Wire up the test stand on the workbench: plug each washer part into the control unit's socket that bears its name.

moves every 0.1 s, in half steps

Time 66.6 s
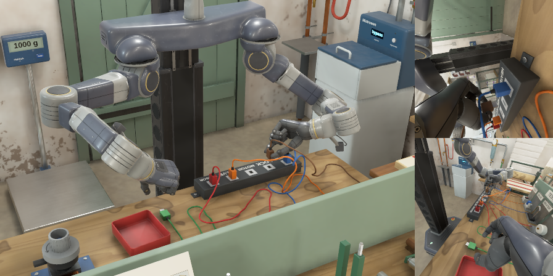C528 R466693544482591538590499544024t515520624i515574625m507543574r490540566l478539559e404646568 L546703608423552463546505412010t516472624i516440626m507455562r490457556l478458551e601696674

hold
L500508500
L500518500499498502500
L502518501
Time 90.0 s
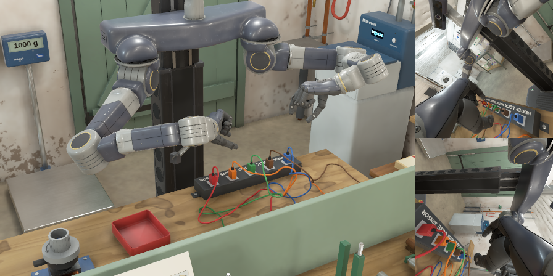C528 R514683590569563536469481593025t515519624i515575626m506544574r490541566l478539560e421677564 L566674612460591489589536473024t515480624i515426625m506456574r490460566l479461559e615657679

R452448471508518526500e466452498
R460458473506518525500
R474470482506516520500
R485484491507510516500
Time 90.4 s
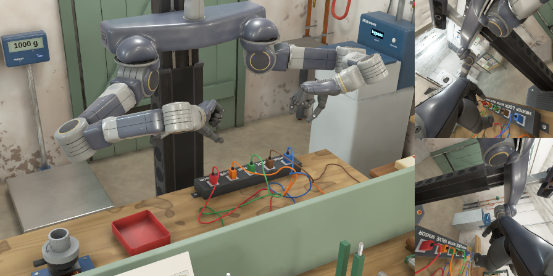C528 R505673584561573531486472595025t515519624i515575626m506544574r490541566l478539560e414668564 L566674612460591489589536473024t515480624i515426625m506456574r490460566l479461559e615657679

R492494498
hold
R499500502500500500500
hold
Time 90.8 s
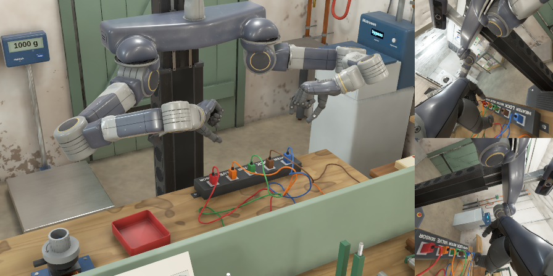C528 R504673583559575531489470595025t515519624i515575626m506544574r490541566l478539560e413667564 L566674612460591489589536473024t515480624i515426625m506456574r490460566l479461559e615657679

hold
hold
hold
hold
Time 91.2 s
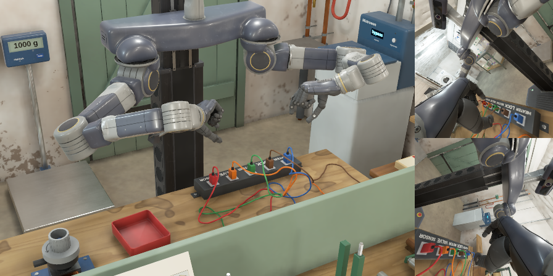C528 R504673583559575531489470595025t515519624i515575626m506544574r490541566l478539560e414667564 L566674612460591489589536473024t515480624i515426625m506456574r490460566l479461559e615657679

done
